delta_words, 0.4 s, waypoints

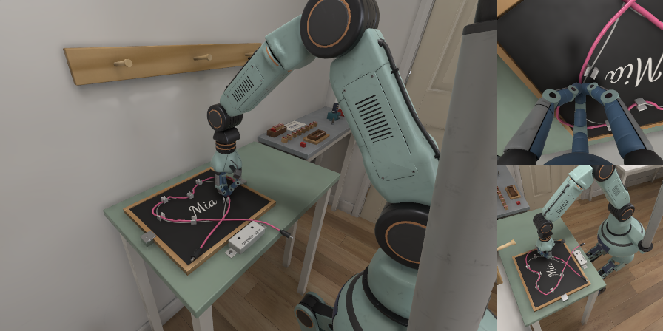R -55 460 627, 1 100 -1, -100 1 9, 0, tips 0 -4 147, 4 5 148, -6 4 148. Base. Camera 1271, 2 50 87, 100 -3 0

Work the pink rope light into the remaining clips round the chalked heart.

R up 25 near 5 tipaway 7 ccw 2 open 40t500527481i469480470m532481470 B500500500
